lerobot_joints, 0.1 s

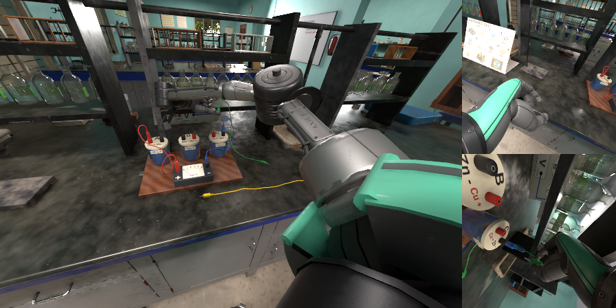R joints 111 32 -118 66 45 -101 26, 596 -421 241, -43 -82 -37, 90 -43 -9, 2, tips 16 34 124, 16 56 125, 6 45 64, -10 43 57, -22 41 52. L joints 4 42 31 128 73 -83 46, 432 297 222, 18 -69 -70, -97 -25 0, 16, tips 15 -25 124, 15 -69 126, 6 -44 74, -10 -40 66, -22 -39 60. Torso joints 290. Base. Head -41 33. Camera 103 -58 480, 59 -55 -59, -65 -76 5
{"right_j1.pos": 110.8, "right_j2.pos": 32.0, "right_j3.pos": -117.7, "right_j4.pos": 66.1, "right_j5.pos": 44.6, "right_j6.pos": -101.5, "right_j7.pos": 25.9, "right_grip.pos": 2, "right_thumb_x.pos": 16.0, "right_thumb_y.pos": 33.8, "right_thumb_z.pos": 124.1, "right_index_x.pos": 16.0, "right_index_y.pos": 56.1, "right_index_z.pos": 125.5, "right_middle_x.pos": 6.1, "right_middle_y.pos": 45.2, "right_middle_z.pos": 64.0, "right_ring_x.pos": -10.2, "right_ring_y.pos": 43.1, "right_ring_z.pos": 57.0, "right_little_x.pos": -21.6, "right_little_y.pos": 41.0, "right_little_z.pos": 51.8, "left_j1.pos": 3.9, "left_j2.pos": 41.7, "left_j3.pos": 31.4, "left_j4.pos": 128.2, "left_j5.pos": 73.2, "left_j6.pos": -82.9, "left_j7.pos": 45.6, "left_grip.pos": 16, "left_thumb_x.pos": 15.5, "left_thumb_y.pos": -25.5, "left_thumb_z.pos": 124.1, "left_index_x.pos": 15.3, "left_index_y.pos": -68.8, "left_index_z.pos": 125.6, "left_middle_x.pos": 6.2, "left_middle_y.pos": -43.8, "left_middle_z.pos": 73.8, "left_ring_x.pos": -9.8, "left_ring_y.pos": -40.4, "left_ring_z.pos": 66.1, "left_little_x.pos": -21.6, "left_little_y.pos": -39.2, "left_little_z.pos": 59.8, "t1.pos": 289.6, "forward.pos": 0.0, "left.pos": 0.0, "turn_left.pos": 0.0, "pan.pos": -40.9, "tilt.pos": 33.1}

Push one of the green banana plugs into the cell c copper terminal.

{"right_j1.pos": 105.5, "right_j2.pos": 27.4, "right_j3.pos": -117.5, "right_j4.pos": 56.9, "right_j5.pos": 43.4, "right_j6.pos": -96.7, "right_j7.pos": 26.0, "right_grip.pos": 0, "right_thumb_x.pos": 17.0, "right_thumb_y.pos": 46.8, "right_thumb_z.pos": 120.1, "right_index_x.pos": 18.0, "right_index_y.pos": 42.1, "right_index_z.pos": 120.5, "right_middle_x.pos": 6.1, "right_middle_y.pos": 45.2, "right_middle_z.pos": 63.0, "right_ring_x.pos": -10.3, "right_ring_y.pos": 43.2, "right_ring_z.pos": 56.8, "right_little_x.pos": -21.7, "right_little_y.pos": 41.4, "right_little_z.pos": 51.5, "left_j1.pos": 3.8, "left_j2.pos": 41.7, "left_j3.pos": 31.5, "left_j4.pos": 128.3, "left_j5.pos": 73.3, "left_j6.pos": -82.9, "left_j7.pos": 45.6, "left_grip.pos": 16, "left_thumb_x.pos": 15.6, "left_thumb_y.pos": -25.0, "left_thumb_z.pos": 124.0, "left_index_x.pos": 15.9, "left_index_y.pos": -68.1, "left_index_z.pos": 125.6, "left_middle_x.pos": 6.2, "left_middle_y.pos": -43.9, "left_middle_z.pos": 74.0, "left_ring_x.pos": -9.8, "left_ring_y.pos": -40.6, "left_ring_z.pos": 65.7, "left_little_x.pos": -21.5, "left_little_y.pos": -38.9, "left_little_z.pos": 59.1, "t1.pos": 289.6, "forward.pos": 0.0, "left.pos": 0.0, "turn_left.pos": 0.0, "pan.pos": -40.9, "tilt.pos": 33.0}
